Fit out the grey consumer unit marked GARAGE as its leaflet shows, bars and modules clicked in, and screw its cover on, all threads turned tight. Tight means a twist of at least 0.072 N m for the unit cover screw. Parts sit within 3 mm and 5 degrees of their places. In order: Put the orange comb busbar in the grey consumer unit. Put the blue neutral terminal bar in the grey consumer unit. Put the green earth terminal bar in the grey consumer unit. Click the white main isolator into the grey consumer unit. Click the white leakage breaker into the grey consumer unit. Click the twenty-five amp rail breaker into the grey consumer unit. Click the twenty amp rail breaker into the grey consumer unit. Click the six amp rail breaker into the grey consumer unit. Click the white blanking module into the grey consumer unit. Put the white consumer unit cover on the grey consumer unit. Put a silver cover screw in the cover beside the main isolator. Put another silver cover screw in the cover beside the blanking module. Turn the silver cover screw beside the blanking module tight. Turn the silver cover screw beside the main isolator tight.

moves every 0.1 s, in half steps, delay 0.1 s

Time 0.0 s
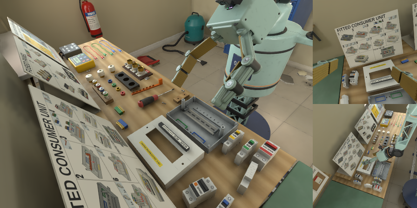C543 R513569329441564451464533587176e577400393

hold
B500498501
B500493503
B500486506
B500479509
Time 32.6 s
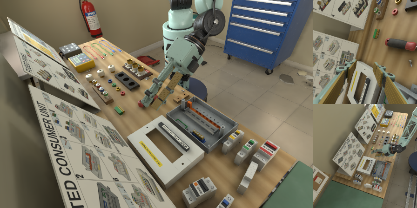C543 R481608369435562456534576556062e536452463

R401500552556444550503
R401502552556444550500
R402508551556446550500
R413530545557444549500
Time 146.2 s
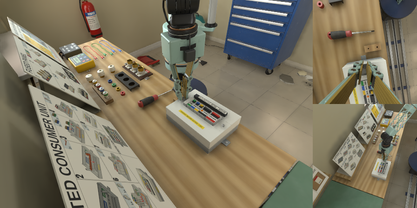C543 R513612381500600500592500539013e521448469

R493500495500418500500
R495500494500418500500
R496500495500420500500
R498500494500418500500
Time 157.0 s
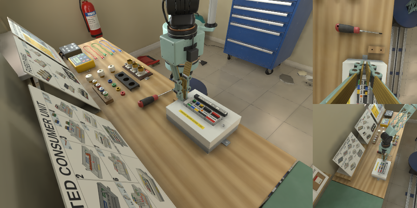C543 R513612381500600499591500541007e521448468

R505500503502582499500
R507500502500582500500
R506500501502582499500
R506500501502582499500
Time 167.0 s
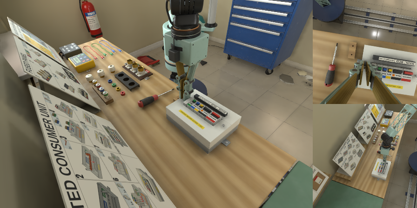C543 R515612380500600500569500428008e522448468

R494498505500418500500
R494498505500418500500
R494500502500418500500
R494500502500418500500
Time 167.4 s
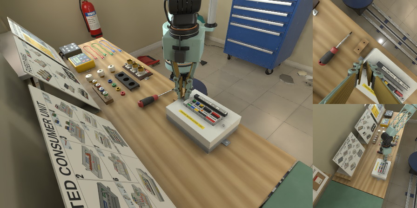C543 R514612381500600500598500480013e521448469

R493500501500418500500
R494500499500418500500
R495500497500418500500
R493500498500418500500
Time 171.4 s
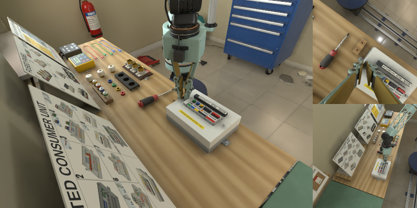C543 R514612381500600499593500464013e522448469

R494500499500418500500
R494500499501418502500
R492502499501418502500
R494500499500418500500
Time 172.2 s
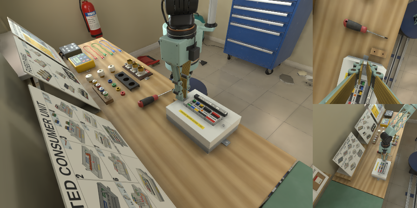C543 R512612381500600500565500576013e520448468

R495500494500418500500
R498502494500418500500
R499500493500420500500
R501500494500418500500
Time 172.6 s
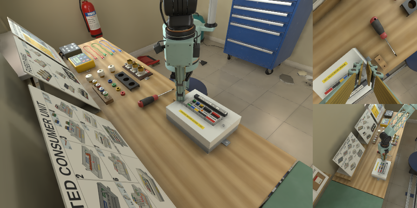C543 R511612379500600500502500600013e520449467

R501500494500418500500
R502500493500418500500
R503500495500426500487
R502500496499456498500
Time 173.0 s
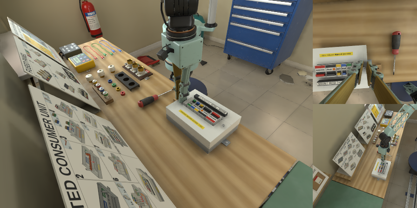C543 R512612378500600501446499584012e520450466

hold
hold
hold
hold
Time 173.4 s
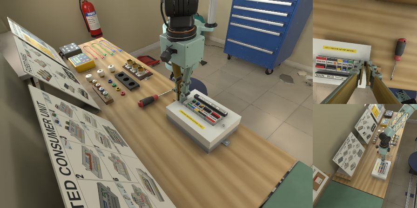C543 R512612378501600500440500580007e520450466

R498500504501534502500
R497500505501568502500
R496502508500584500500
R498502507500584500500
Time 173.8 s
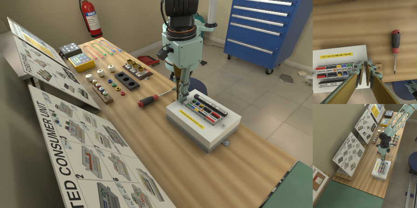C543 R511612378500600500468500595007e520450467

R499502508501584502500
R501500507503584500500
R501502507503584500500
R501502507502584499500
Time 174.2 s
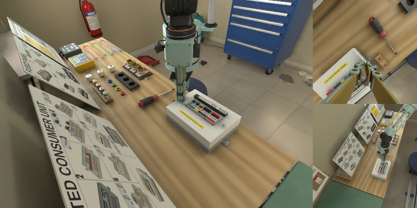C543 R511612380500600499537500593007e520449468

R503500507500582500500
R505500506500582500500
R507500505503582500500
R505500503503582497500
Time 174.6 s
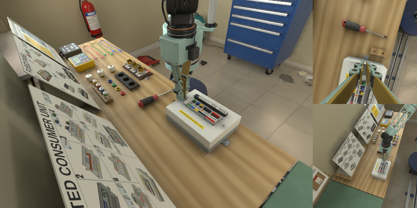C543 R512612381500600499583501555008e521448469

R507502502502582499500
R506502501500584500500
R507500499502584499500
R506500498500582497500
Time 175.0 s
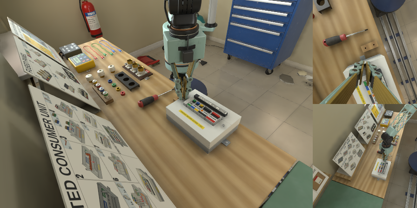C543 R514612381499600500600501497007e521448468

R506502498499582498500
R506502498500582500500
R506500498500582500500
R505500496500580497510
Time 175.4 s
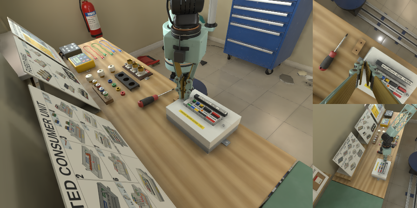C543 R515612381499600500581501441007e523448468

R500500497499534498505
R496500501499470498500
R493498503499428498500
R494500505500416500500
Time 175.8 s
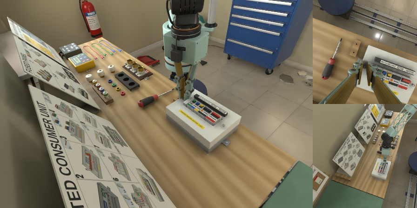C543 R515612381500600500581500441013e522448468

R495500504500416500500
R496500501500418500500
R493500501500420500500
R494500499500418500500
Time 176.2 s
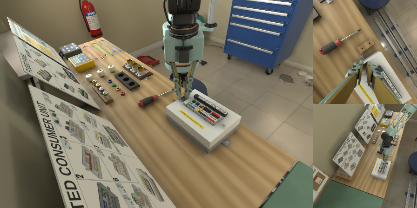C543 R513612381500600500600500506013e521448469

R493500498500418500500
R493500498500418500500
R495500497500418500500
R495500497500418500500
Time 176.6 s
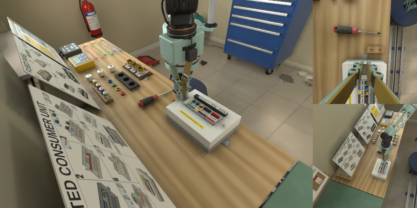C543 R512612381501600500582500557013e520448468

R496500495500420500500
R495500494498420501500
R497500493498418501500
R498500494500418500500
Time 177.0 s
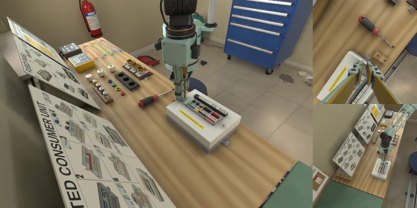C543 R511612380500600500535500594013e520448468

R501502494500418500500
R501502494500418500500
R501500494500418500500
R502500493500420500500
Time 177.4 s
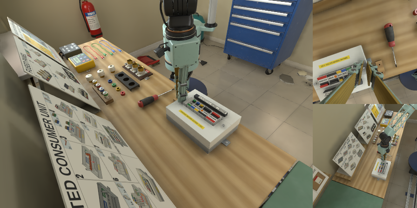C543 R511612379500600500475500597013e520449467

R503500495498434501487
R503500497498466501500
hold
R500500500500500500500
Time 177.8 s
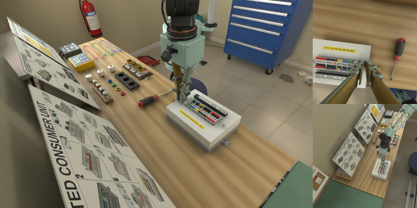C543 R512612378500600500440500580008e520450466

hold
R498500501
hold
hold
R498500504500536500500
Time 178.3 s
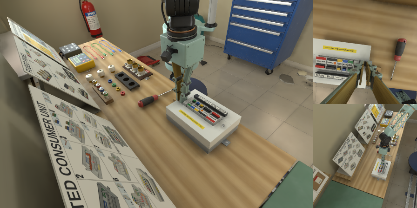C543 R512612378500600500440500580007e520450466

R497502505500570500500
R496502508500582500500
R498502507503582500500
R499502508503582500500
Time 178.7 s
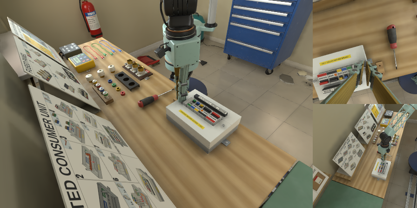C543 R511612379501600499484501599007e520449467

R501500507503582500500
R502500509500582500500
R503500507500582500500
R503500507503582500500
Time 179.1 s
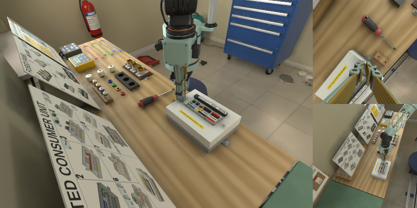C543 R511612380500600498550502587007e520448468

R504502505504582499500
R505502503502582499500
R507502502500582500500
R507500502500584500500
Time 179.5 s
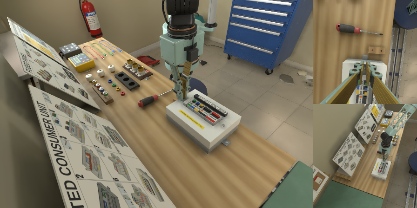C543 R512612381500600499587501549008e521448468

R507500502502582499500
R506500501500582497500
R506500498500582497500
R506500498499584498500
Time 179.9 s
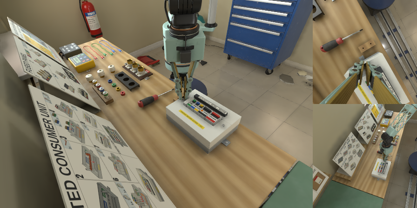C543 R514612381500600500600500490007e521448469

R506500498500584500500
R505500496500582500500
R503502495500580497500
R502500496499558498500
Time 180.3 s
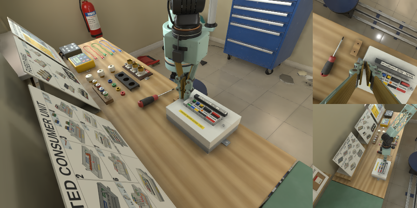C543 R515612381499600500576501435007e523448468

R500502500499528498500
hold
hold
R500500500
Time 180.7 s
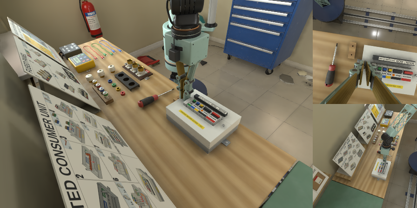C543 R515612380500600499562500421007e522448468

hold
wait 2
R500500500500500500510
R500500500500500500505
hold
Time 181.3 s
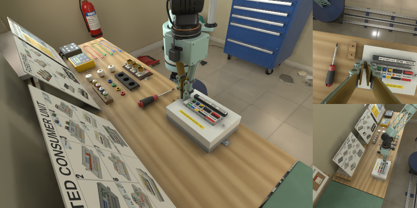C543 R515612380500600500562500421018e522448468

hold
hold
hold
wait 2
R503458497500492500500
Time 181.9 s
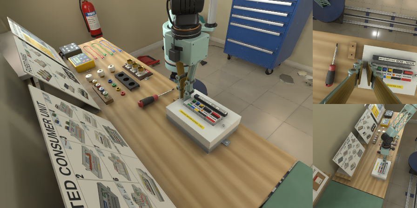C543 R515612380500600500562500421013e522448468

R505420493500482500500
R513430482500456500500
R523478468500432500500
R530506461503418500500
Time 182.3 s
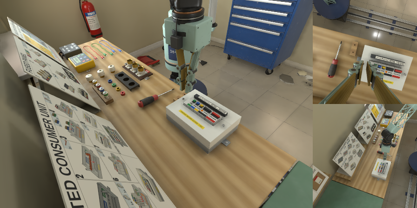C543 R517600377500600499578499438013e524445472

R531504462501416502500
R530504461500418500500
R530504461499418498500
R527502460499416498500
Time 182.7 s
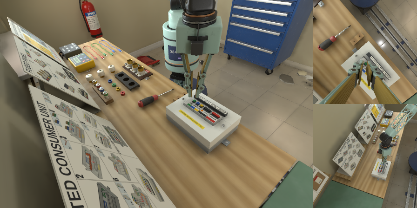C543 R523601370500600501599500487013e527449467

R530502461499418498500
R531504462497418500500
R530504461497418500500
R528502462497418500500
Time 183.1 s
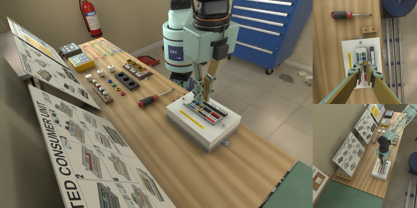C543 R529601362500600501588500547013e530454461

R528504462499418498500
R530504463499418498500
R528502462499418498500
R528502462497418500500
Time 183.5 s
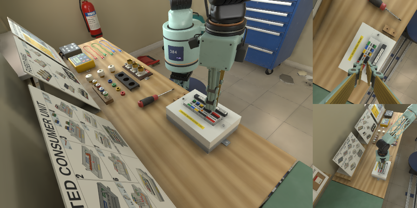C543 R536602354500600501545499589013e533460456

R528502462497418500500
R528508465499418498500
R525516467499420498500
R520530477497430500500
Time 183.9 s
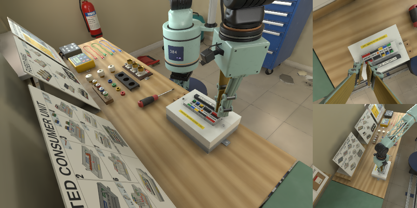C543 R542603345500600501477499597013e537468450

R513540484497444500500
R505530491497468500500
R500512497499490498500
hold
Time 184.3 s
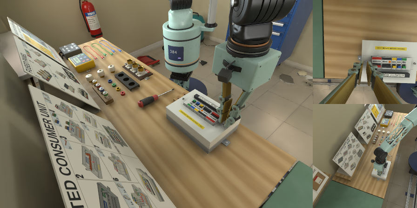C543 R545609342500600501447499584013e539472447

hold
R500508500
R500514500498506501494
R502514499498534501500
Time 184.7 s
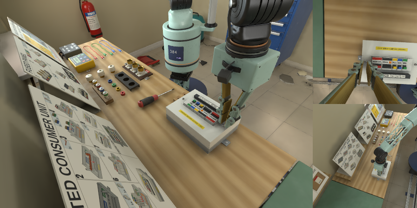C543 R545610342500600500446500584013e538472447

R502504499500566500500
R501500494500580500500
R501500494500582500500
R499498496500582500500
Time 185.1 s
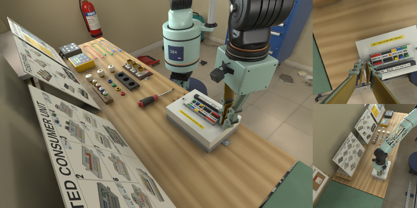C543 R545611341500600500491500600008e539473446

R499498496500582500500
R497498497500582500500
R496500498500582500500
R496500498500582500500
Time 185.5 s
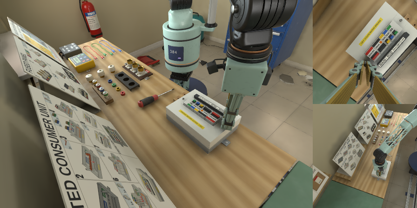C543 R545611340500600500543500590008e539474445

R494500499500582500500
R494500499500582500500
R493500501500582500500
R494500502501582502500
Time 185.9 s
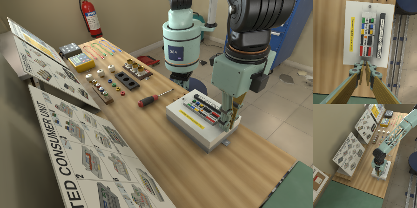C543 R544611338500600499587500549008e538475445

R494500502501582502500
R495500504503582500500
R494500505502582499500
R495500507500582500500
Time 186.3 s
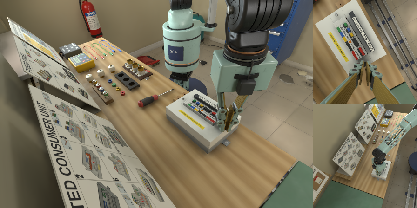C543 R542611338500600500598500483008e537475445

R495500507501582502500
R498500507503582500500
R498500507503580500505
R501500504500534500500
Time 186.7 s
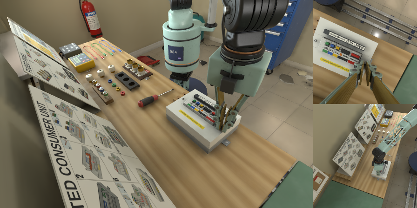C543 R541611339500600500576500435008e536474445

R506500501500466500500
R506500498501426502500
R506500495503418500500
R506500498502418499500
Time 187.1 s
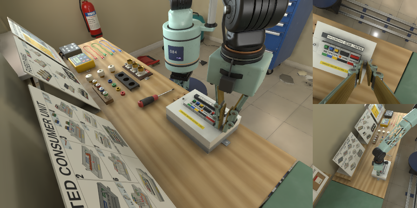C543 R542611339500600500581500442013e537474445

R506502498500418500500
R507500499500418500500
R507500499500418500500
R506500501500418500500
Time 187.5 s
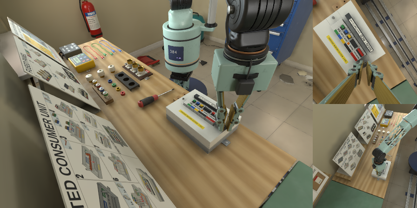C543 R543611339500600500600500499013e538475444

R505498503500418500500
R505500503500418500500
R504502505500418500500
R504500505500420500500
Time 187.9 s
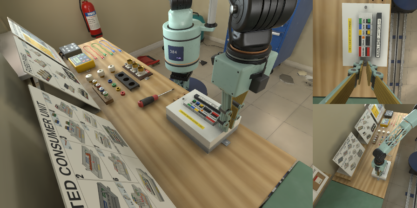C543 R544611339500600500577500563013e539475445

R504500505500420500500
R504500505500418500500
R502500506500418500500
R499498506500418500500
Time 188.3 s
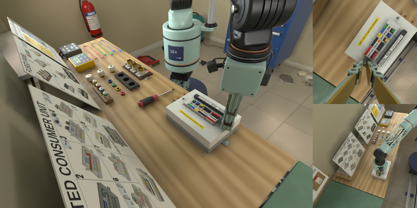C543 R545611340500600500527500596013e539473446

R499498506500418500500
R499500506500420500500
R498500507500420500500
R498500504502450499494
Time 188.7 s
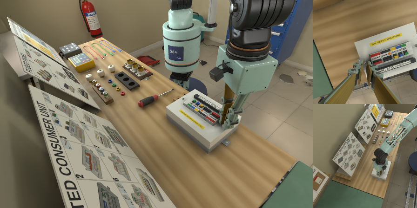C543 R545611341500600500474500597013e539473446

R500498500502512499500
R502500496500562500500
R501500494500582500500
R501500494500584500500
